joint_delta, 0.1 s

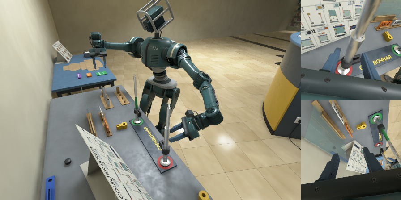R joints 94 51 -70 108 99 -78 3, 482 -131 376, 30 47 -83, -83 56 2, 55. L joints 63 59 -49 33 124 -82 93, 561 527 210, 51 -64 -57, -78 -63 1, 48. Torso joints 423. Base. Camera 1015 795 721, -64 -56 -52, -66 75 0

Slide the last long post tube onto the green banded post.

R517501475508473450578493 L513517504492496472498500 B500500500
